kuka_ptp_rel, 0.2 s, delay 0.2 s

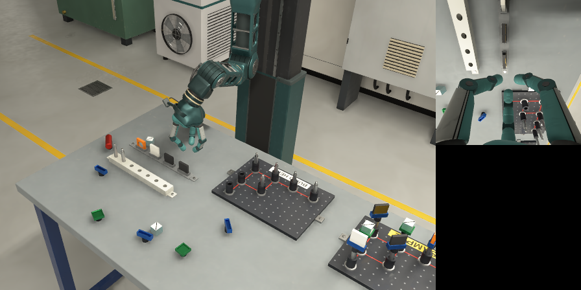R joints -15 -10 125 -26 -85 -140, 356 26 968, -2 0 -100, -87 49 2, 25, tips 0 -21 152, 18 10 152, -18 11 152. Torso joints 832. Base. Camera 1156 784 1768, -63 -51 -59, -64 77 2

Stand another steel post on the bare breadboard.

PTP_REL {A1 8.24, A2 4.36, A3 -4.87, A4 2.65, A5 2.23, A6 -3.90}
GRIP(25.9)
